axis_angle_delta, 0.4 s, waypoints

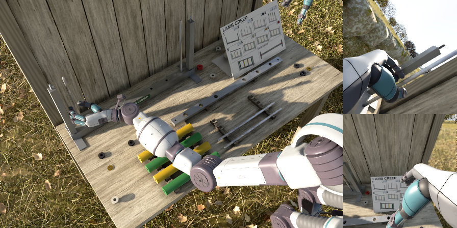R 638 -362 432, 19 42 -89, 91 -42 0, 119, tips 21 -14 152, 30 130 154, 6 130 154. L 996 621 197, 96 28 -1, 28 -96 1, 28, tips 21 -34 153, 34 -82 155, 9 -82 154. Base. Camera -1 826 1326, 49 -36 -80, -63 -78 -4

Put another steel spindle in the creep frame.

right position: 0.0 0.0 0.0; thumb: 0.0 0.0 0.0; index: 0.0 0.0 0.0; middle: 0.0 0.0 0.0
left position: -9.8 -10.0 2.3; rotation: 0.50 0.59 -0.63 19.1; gripper: 2.9; thumb: 0.0 0.1 0.0; index: 0.0 0.0 0.0; middle: 0.0 0.0 0.0
base: 0.0 0.0 0.0
